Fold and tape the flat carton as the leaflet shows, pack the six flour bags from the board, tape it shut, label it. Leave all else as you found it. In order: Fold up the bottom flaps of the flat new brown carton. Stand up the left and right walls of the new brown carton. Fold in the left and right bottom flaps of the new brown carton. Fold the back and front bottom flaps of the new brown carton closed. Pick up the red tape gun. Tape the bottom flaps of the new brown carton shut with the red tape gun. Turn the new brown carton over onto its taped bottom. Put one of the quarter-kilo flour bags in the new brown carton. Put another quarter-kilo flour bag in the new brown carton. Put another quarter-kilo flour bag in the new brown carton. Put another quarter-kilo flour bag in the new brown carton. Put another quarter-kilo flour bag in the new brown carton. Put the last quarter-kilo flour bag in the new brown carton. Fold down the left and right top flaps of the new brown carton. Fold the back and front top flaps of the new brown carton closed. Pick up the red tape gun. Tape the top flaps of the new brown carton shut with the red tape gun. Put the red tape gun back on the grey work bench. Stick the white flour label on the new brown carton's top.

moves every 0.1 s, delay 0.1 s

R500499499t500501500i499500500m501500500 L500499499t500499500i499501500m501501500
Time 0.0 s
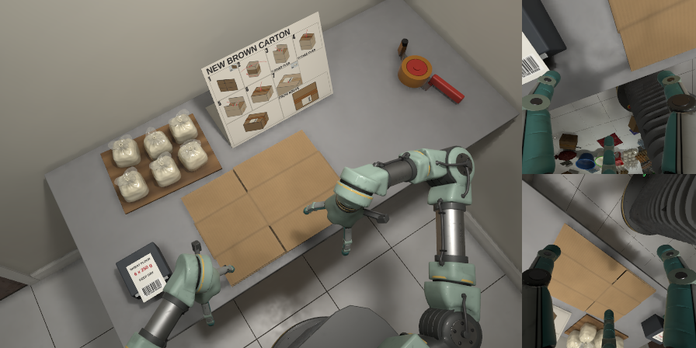C566 R548756330500600500423500436142t500418647i571541647m429541647e611721350 L463777290500600500577500564142t500582647i571459647m429459647e436716225

R501500501500498501500t500509500i492496500m508496500 L500499500501499500500t500491500i492505500m508505500
R503501505501495502500t500512500i490494500m510494500 L500499501502498500500t500488500i490506500m510506500
R506504512502490503500t500511500i491494500m509494500 L499499504504497500500t500489500i490505500m510505500
R509507519503484505500t500508499i491495499m509495499 L498499507506495501500t500492500i491505500m509505500
R511510528505477507500t500506500i491495500m509495500 L497500510508493501500t500494500i490505500m510505500
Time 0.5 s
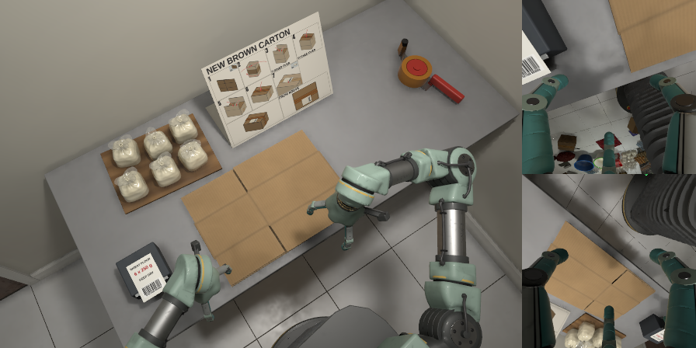C566 R549757331498600501426499433124t500430647i561535647m439535647e613722350 L463777291500600501576499565124t500570647i561465647m439465647e435717225

R514513536506470509500t500505500i491495500m509495500 L497500513510491501500t500495500i490506500m510506500
R516515541508466510500t500506500i490494500m510494500 L496500515511490500500t500495500i491506500m509506500
R517517544509464510500t500507500i490494500m510494500 L496500516512489500500t500493500i490506500m510506500
R518517544511464510500t500508500i496498500m504498500 L496501516513488500500t500492500i490506500m510506500
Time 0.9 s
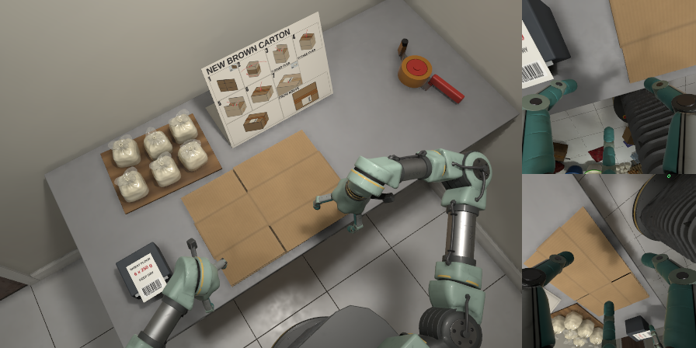C566 R552761341490599504448498415102t500438647i550529647m450529647e624725348 L462778295499599511570493571102t500563647i549472647m451471647e434719224

R518517545512464510500t500508500i496498500m504498500 L496501516513488499500t500492500i490506500m510506500
R518517545514465509500t500508500i497498500m503498500 L495501516513489499500t500492500i490506500m510506500
R517517545515465509500t500499500i494496499m506496499 L495501517513489499500t500491500i489506500m511506500
R517517545516465509500t500510499i481489496m519489496 L495501517513489498500t500492500i489506500m511506500
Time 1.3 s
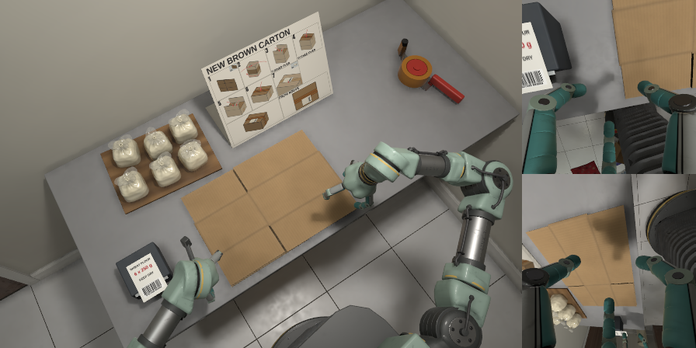C566 R557766355477597509483505401086t500448647i543525647m457525647e638730344 L460778300497597523561483578077t500553647i538479647m462479647e433723222

R517517545517465508500t500501500i499499500m501499500 L495501516514489498500t500489500i489506500m511506500
R517515542517468507500t500503500i505503501m495503501 L495500515513490498500t500488500i489506500m511506500
R515514538516471506500 L496500513512491498500t500487500i489506500m511506500
R512511531514477505500 L497500511509493498500t500487499i495503499m505503499
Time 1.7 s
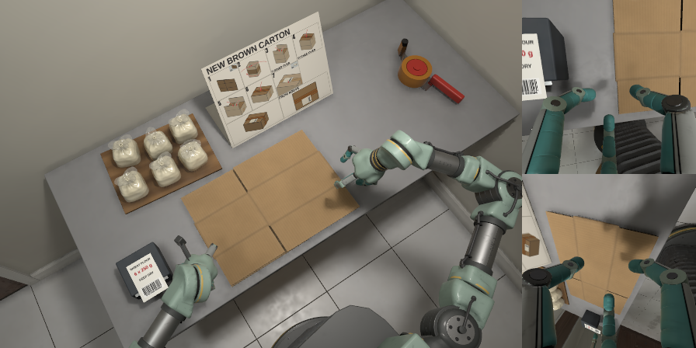C566 R562772370464592513519521404074t500451647i537521646m463521646e648735339 L459779306496593536551471581049t500540647i525486647m475486647e432728221

R509508523511482504500 L498500508507494498500t500487499i495503499m505503499
R506504514508489503500 L498500505t500487500
R503501507 Lt500494498i489506496m511506496
L499499500502499500500t500498500i499501500m501501500
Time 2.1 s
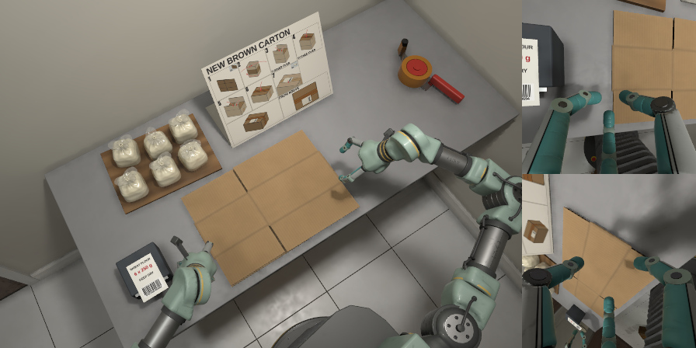C566 R565775378457589516538534414080t500451647i542524647m458524647e652736337 L458779310495590543545463582027t500523646i518490646m482490646e432731220

L500499499t500495498i495503498m505503498
Lt500486495i487507493m513507493
Lt500500501i500500501m500500501
Lt500504502i507496503m493496503
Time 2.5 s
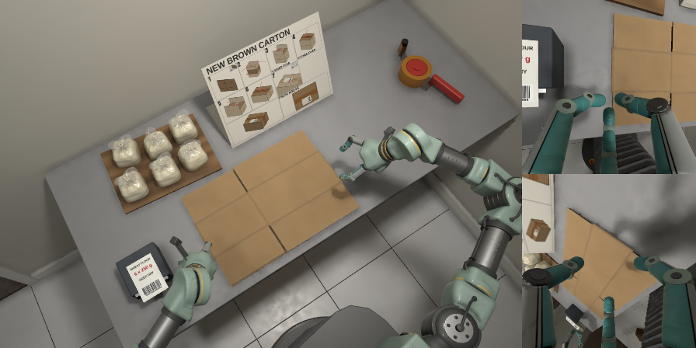C566 R566775379456588517539536415080t500451647i542524647m458524647e653737336 L458779310494589545544462581009t500515644i510494643m490494643e431731220

hold
R500498498 Lt500502501
R500497497 L500498497
hold
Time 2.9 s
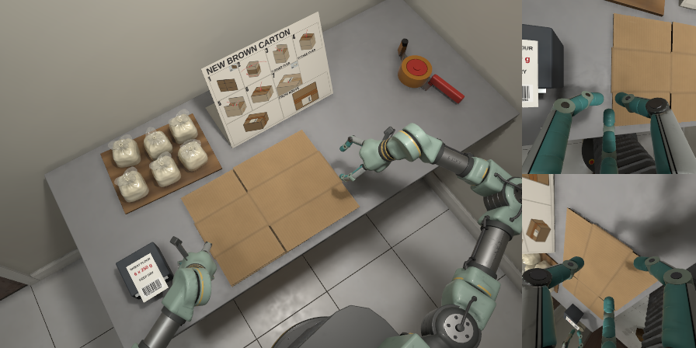C566 R566775379456588517539536415080t500451647i542524647m458524647e653737336 L458779310494589545544462581021t500519646i516491646m484491646e431731220

R500497497
L500498498
hold
hold
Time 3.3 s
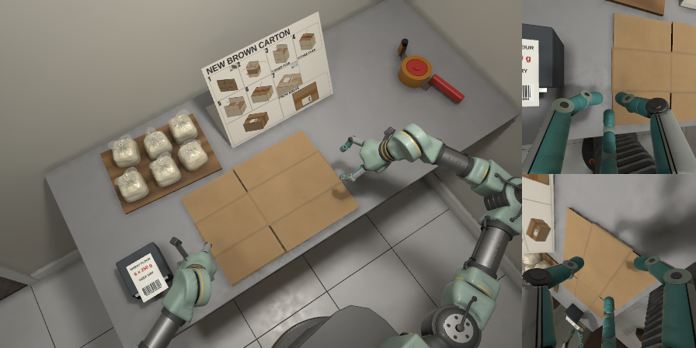C566 R566775379456588517539536415080t500451647i542524647m458524647e653737336 L458779310494589545544462581022t500519646i516491646m484491646e431731220

R499503498 L500503499
R498509497 L501509500
R496519496 L502520501
R494527496 L502529503500501500500
R492537495 L503538504
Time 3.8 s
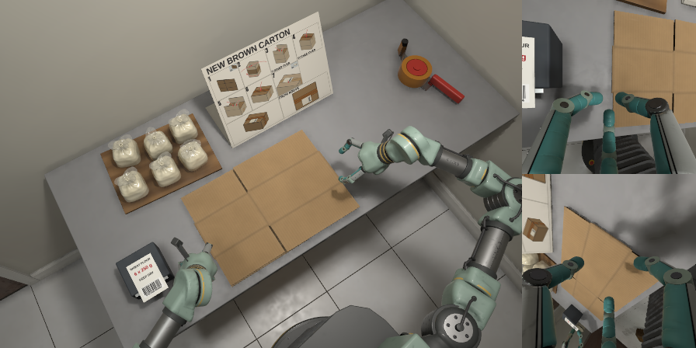C566 R565779379456588517539536415080t500451647i542524647m458524647e653737336 L458782310494589545544462581022t500519646i516491646m484491646e431733220

R491542494500500500500 L503544505
R492543494 L503545505
R493539494500501500500 L503542504
R495530495 L503534502
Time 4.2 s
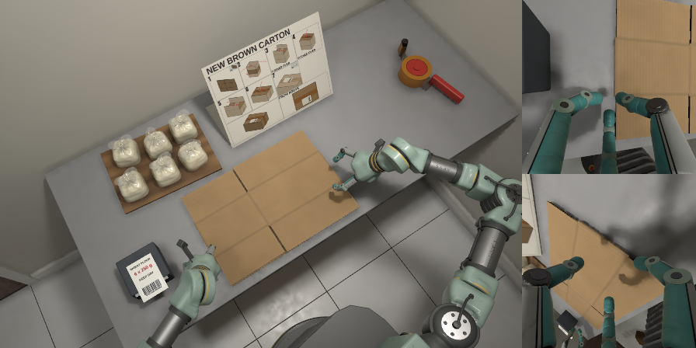C566 R562791377456588517539536415080t500451647i542524647m458524647e652740336 L459796312495589544545462581022t500519646i516491646m484491646e432740222

R497522496 L503526501
R498514497 L502518500
R499508498 L501511499
L500506499
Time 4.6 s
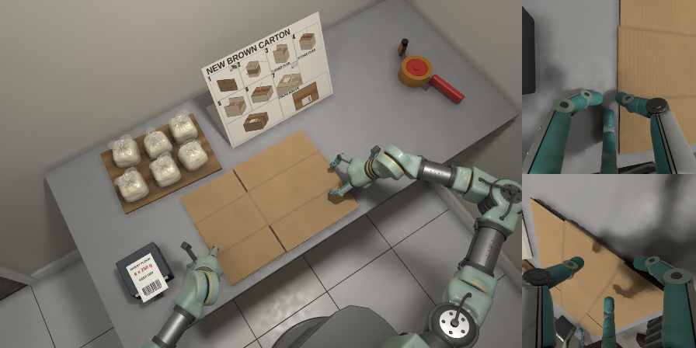C566 R561799377456588517538536415080t500451647i542524647m458524647e652743337 L460804313495589545545462581022t500519646i516491646m484491646e433746223

hold
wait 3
L500499499
L500500499
hold
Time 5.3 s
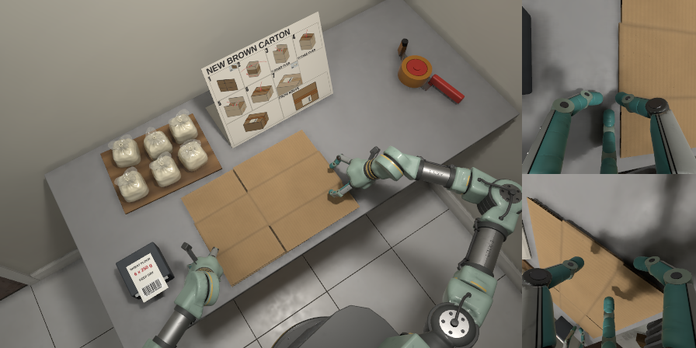C566 R561800377456588517538536415080t500451647i542524647m458524647e651743337 L460805313495589545545462581022t500519646i516491646m484491646e433748223

L500501498
L500501498
L500501498
L500501499
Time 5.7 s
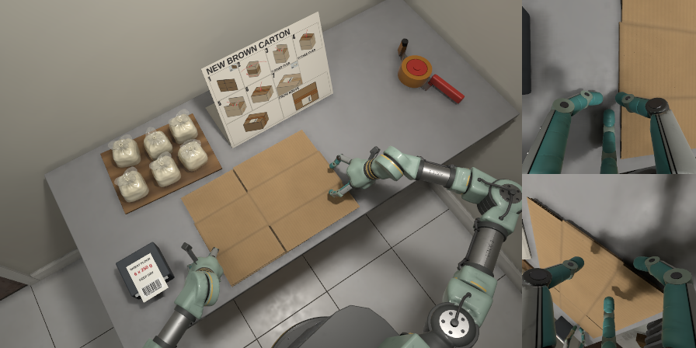C566 R561800377456588517538536415080t500451647i542524647m458524647e651743337 L460806313495589545545462581022t500519646i516491646m484491646e433748223

hold
Lm499499501
L500500499
Lm498498502
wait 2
R499500498 L500499499m497497502
R498501497 L501499499
R497502495 L502498499m496497502
R495502494 L504497500
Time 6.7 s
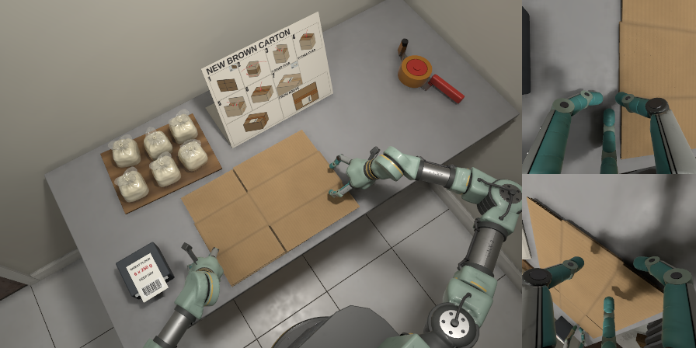C566 R561800377456588517538536415080t500451647i542524647m458524647e651743337 L460806313495589545545462581021t500519646i516491646m485491646e433748223

R493502492 L506497500500501500500m496497502
R491502491 L507497501m496497502
R490501491 L506498502m496498502
R490500493 L505498502
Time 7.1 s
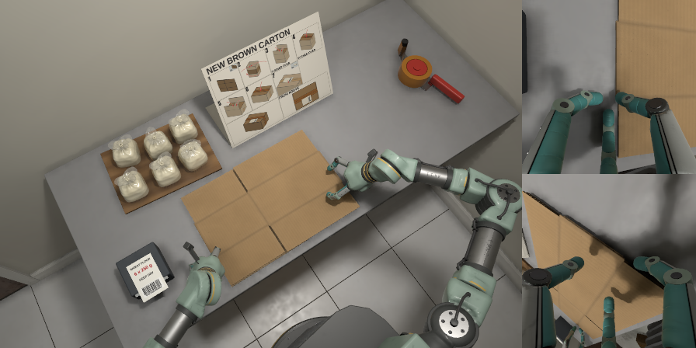C566 R559801375456588517538536415080t500451647i542524647m458524647e650744337 L461806314495589545545462581022t500519646i516491646m484490647e433748224

R492499494 L504499502
R493498495 L503499501
R495497496 Lm497500500
R497495497
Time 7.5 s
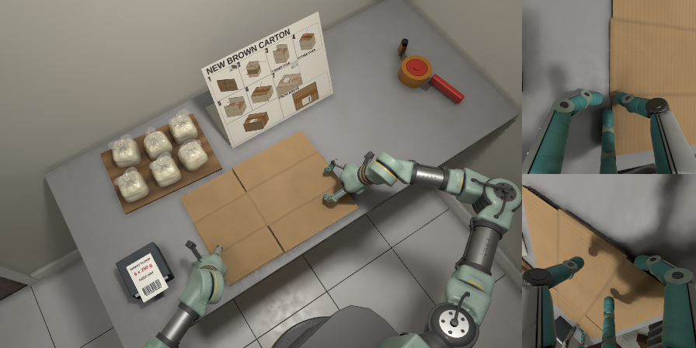C566 R557801373456588517538536415082t500451647i544524647m458524647e649745338 L462805314495589544545462581023t500519646i516491646m484488647e434747225

R498491497i496500500 Lm497502500
R498486497i494500500e498493502
R497481497i493500500 Lm497503501
R497477497i492500500 L500499498m496504501
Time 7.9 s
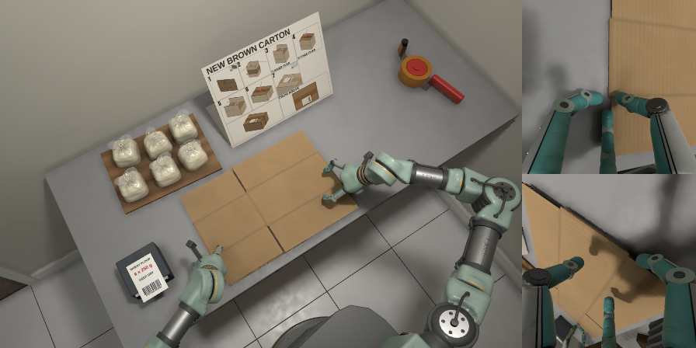C566 R556800373456588517538536415084t500452647i547525647m458524647e648744339 L463805315495589544545462581023t500519646i516491646m484488647e434748225

R495476496i491499500
R494476495
R491476494i490499499 L500500499m496505500
R490476492i489499499 L500500499
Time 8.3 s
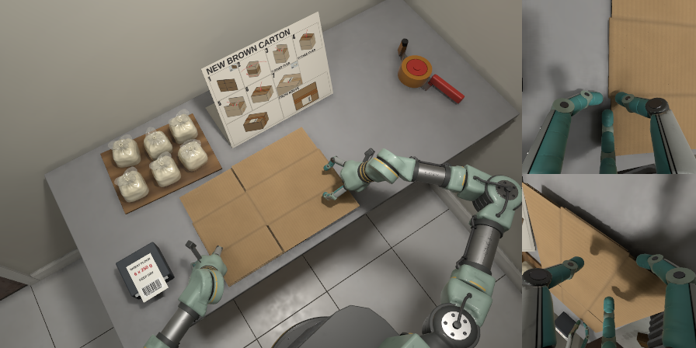C566 R555794372456588518538536415084t500452647i547525647m458524647e648742339 L462805314495589544545463581023t500519646i516491646m484488647e434748225

R488477491i487499499
R486477490i486498499 L500499499m494506501
R485478489i484498499 L501499499501500498500
R484479489i482498499
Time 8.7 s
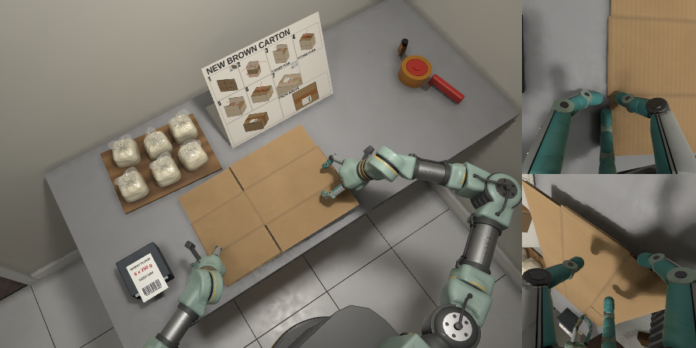C566 R553787371457588518539536415085t500452647i549525646m458524647e646740340 L462806314495590544545463581022t500519646i516491646m487487646e434748225

R485482489500500500500i480498499 Lm491507502
R486484490i478498499 L503499500501500498500m489509502
R488488491i477498499
R489491492i474500499 L504499501m486512503
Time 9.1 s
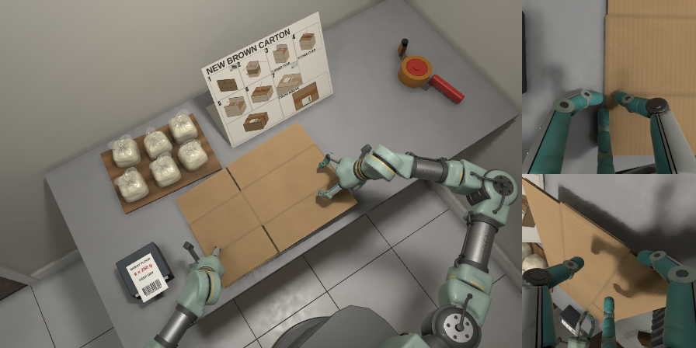C566 R550782369458589519539536415086t500452647i552523646m458524647e643738342 L461806314496590544545462581022t500519646i516491646m490483645e433748224

R491494493i471501499 Lm485513503
Ri469501498 Lm483515503
Ri467501497
Ri465501497 Lm481517502
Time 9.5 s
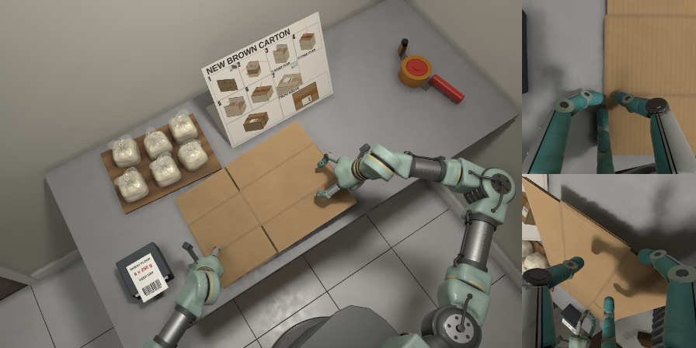C566 R549780368458589519539536416087t500452647i553523646m458524647e641737343 L461805313496590544545462581023t500519646i516491646m490483645e433748223

Ri463501496
Ri462500496 L506500502501500498500m480518502
Ri460500495 Lm479519502
Ri460498494 Lm478520502
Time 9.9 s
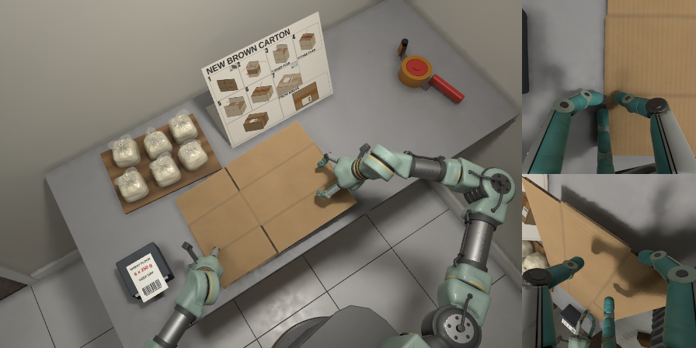C566 R549780368459589519540536416086t500452647i552524646m458524647e641737343 L460805313496590544545462581023t500519646i516491646m490483645e433748223

Ri459497494 Lm477521501
R492500494i458497493 Lm476522501
R491500493i457498493 L507499502m475523501
R490500492i458499492 Lm474524501
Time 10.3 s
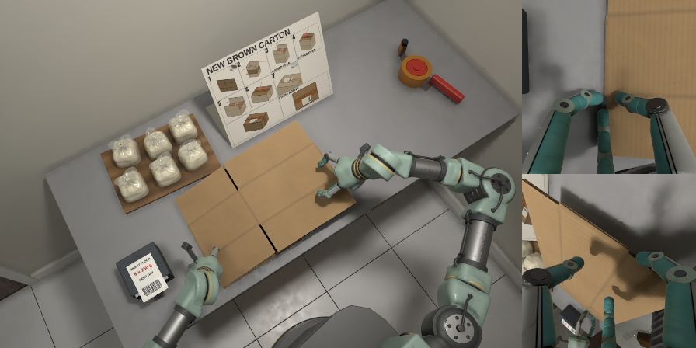C566 R549779368459589519540536416082t500452647i546522646m458524647e641737343 L460805313496590544544462581023t500519646i516491646m489483646e433748223

R491501493i466501492 Lt500501501m475524500
R490503492 Lm476524499
R488504492i473505495 Lm476525499
R488504492i475507497 Lt500502502m476526499
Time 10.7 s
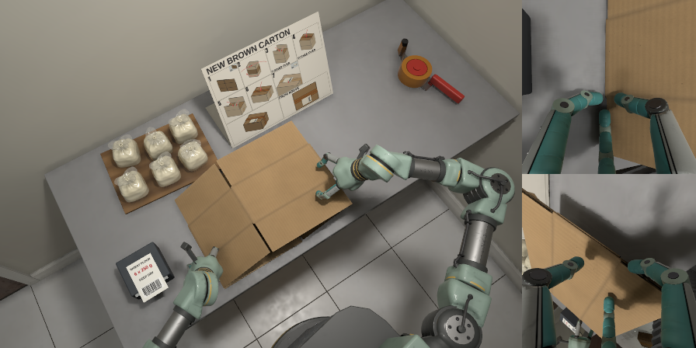C566 R548779368459589519539536416074t500452647i534519644m458524647e640737343 L460804313496589545544461581022t500517645i516491646m486484647e433748223

R488505492i476508498 Lt500503502
Ri476509498
Ri475509498 L508504502t500504502
Ri473509497 L508504502
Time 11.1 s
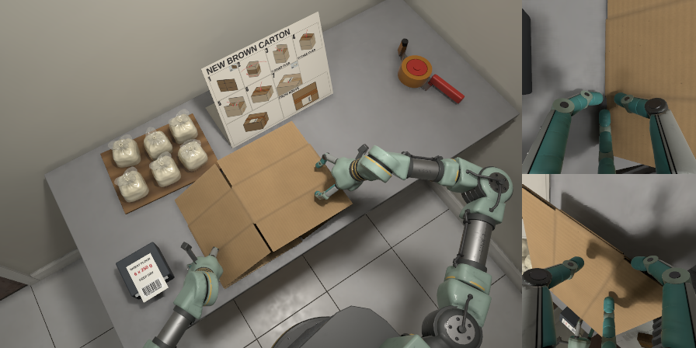C566 R547779368459589520540537416079t500451647i541521646m458524647e639737344 L460804313496589545545461581022t500518646i516491646m487484647e433748223

R491505492i471509497 Lt500504502
hold
Ri469508496 Lt500504502
R492504492i467508495
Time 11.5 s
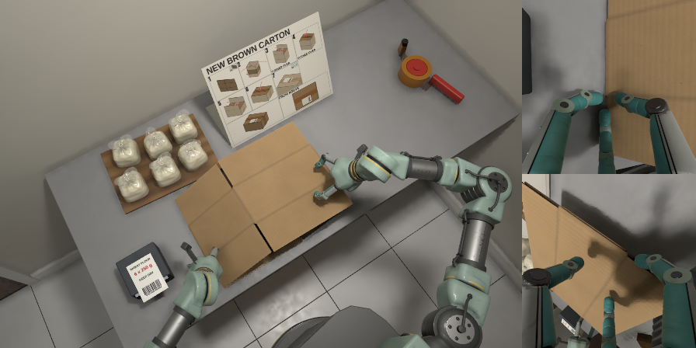C566 R547779368459589520540537416083t500451647i546524647m458524647e639737344 L460804313496589545545461581022t500518646i516491646m487485647e433748223

R493501493
R493496493i466508494 L508503503500501497500
R493488493498501502500i465508494 L509503503501501495500t500505502m476526498
R492481493499501501500 L509503503501501492500
R490474491500501500500i467507494 L510504504501501490500t500506503
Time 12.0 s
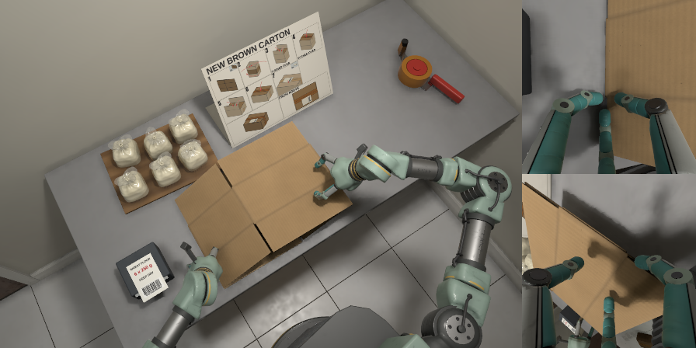C566 R546777367459589519540537416082t500452647i543525647m458524647e639737344 L460804313497589545544461580022t500518646i516491646m486484647e433748223

R487470489500501499500i470504494 L511504504501501487500
R482469486501500499500i472505494 L511504504501502486500
R477471484502499498500i476504495 L511503504501502485500t500507503m480527496
R473474481504498499500i481504496 L509503504501503484500t500508504m481527496
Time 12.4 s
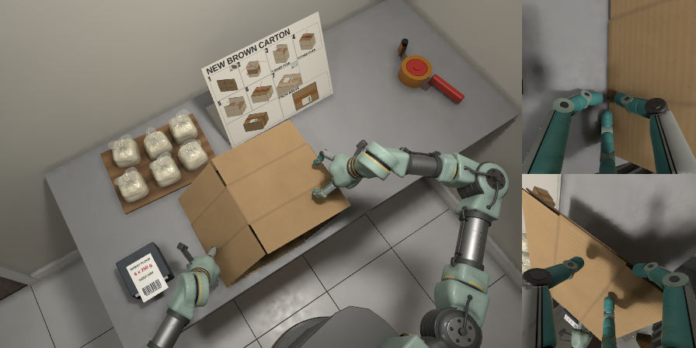C566 R544768365462590521541537417077t500452647i531529645m458524647e635732346 L461804314506588547541455579023t500517646i516491646m482486648e432750220

R470477479505497499500i486504498 L509501505501503484500m484525495
R469482477506496500500i491504499 L507498504501503485500m486522495
R468486476507495500500i494504500 L505496503501503486500t500509503m488520494
R467490475507494501500i496504501m502503501 L502496501500503488500m490515496
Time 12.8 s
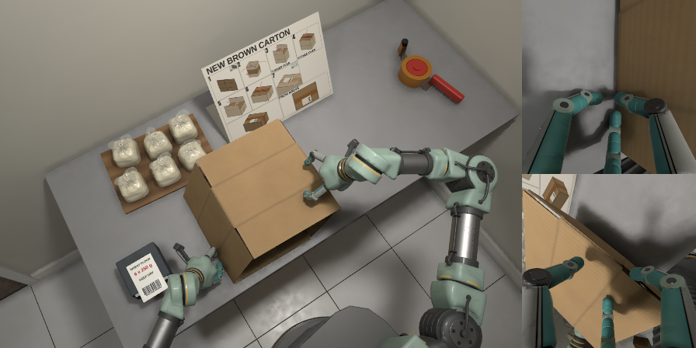C566 R536759360463590524545540420075t500451647i526529644m456522646e625727348 L462806315521586547536448578025t500518647i516491646m475500647e432755218

R467492475507494501500i499503501 L500496500500503489500m493510497
R466494475507494501500i501502501m502505501 L498496499500503490500m495505499
R467496475507494501500i503501501m502506501 L496495498501502491500t500503501m498502500
R469497476507494502500i505500501m501507501 L495496497501502493500t500501500m500500501
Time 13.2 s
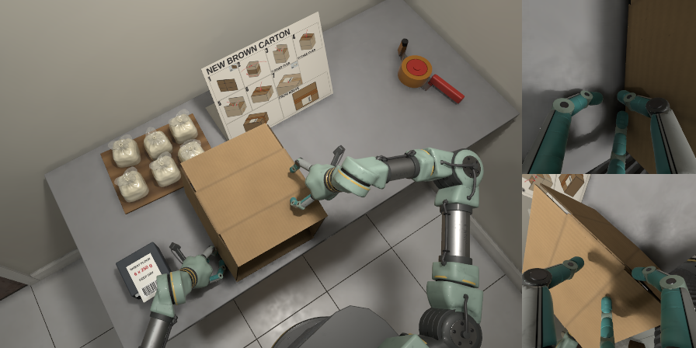C566 R526755354460587528549546426076t500451647i528532646m457520646e616723350 L462806315532583546533445577032t500523648i516491646m471508644e433756218

R472498478506494502500i506498501m501508501 L495496496501501494500m502498500
R478498482505495502500i507497500m500508500 L495497496t500497499m504498500
R484498487i506498500m499502500 Lt500496498m506496500
R491498492502498501500i504498500m499498500 Lt500496499m507492501
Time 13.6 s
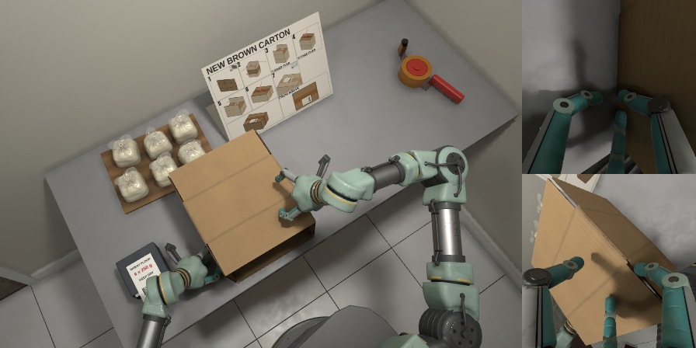C566 R517755347457585531553551432080t500451647i536530647m459527647e607722350 L461805314538580546530442576031t500523648i516491646m472505645e432758216

Ri502498500m499497500 Lt500497499m507490501
Ri501496500 Lt500498499
Ri501495499 Lm505493500
Ri500495499
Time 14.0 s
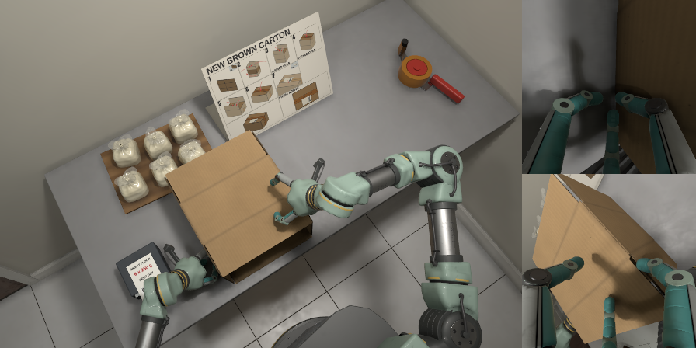C566 R514755346456584532554552434083t500452647i542528647m458525647e604721351 L460805314539580546529441576023t500519647i516491646m480495647e432758216

R500499499i499495499 L500499499500501500500
Ri497496500
hold
Ri496498500 L501499499500500500500
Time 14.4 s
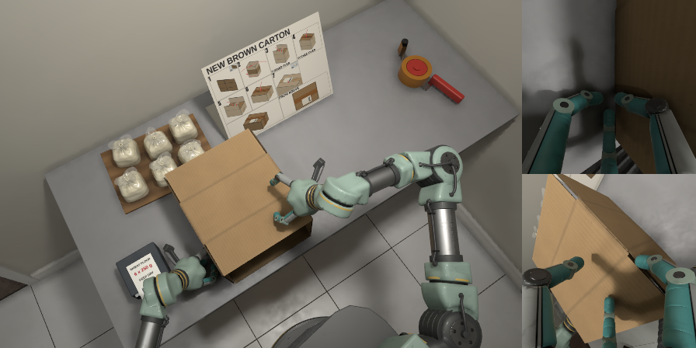C566 R514755346456584531554553434083t500452647i545524646m458525647e604721351 L460805314539580546530441575021t500518646i516491646m483491647e432758216

Ri495499500
hold
R500499500i495499500 Lt500501501
R501499501i494499500
R501500502
R501501502i494499500
R501502502
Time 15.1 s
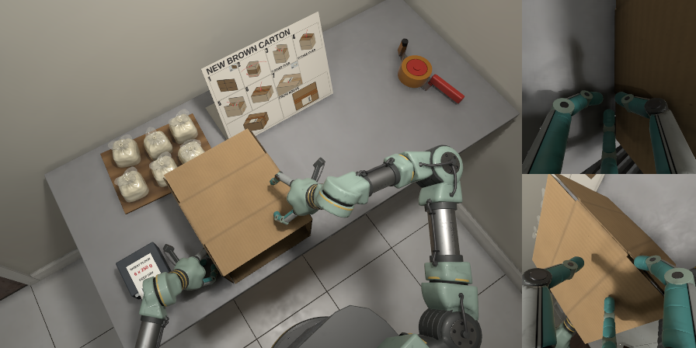C566 R514755346456584532554553434082t500452647i543524647m458525647e604721351 L460805314539579546529441575022t500519647i516491646m483491647e432758216

R500504501501500500500i495499500 L501498498t500501500
R499504499i496499500m500499500 L501498496
R497505498 L499496488500500501500
R496506497i497500500 L497493479500499503500
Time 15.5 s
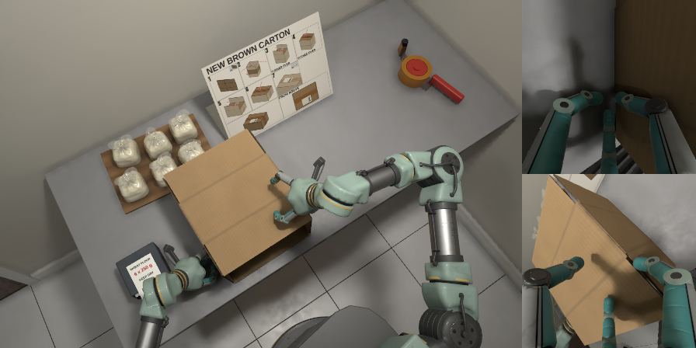C566 R515755347456584532554553435081t500452647i541524647m457524647e605722351 L460805313539579546530441576022t500519647i516491646m483491647e432758215

R496506497i498501500e494500500 L494490465499499505500
R495506497500500499500i499501500m503501500 L492486453499498506500
R495506497i500502500 L491481443499498508500
R494506496i501502500m505502500 L491475439499498508500
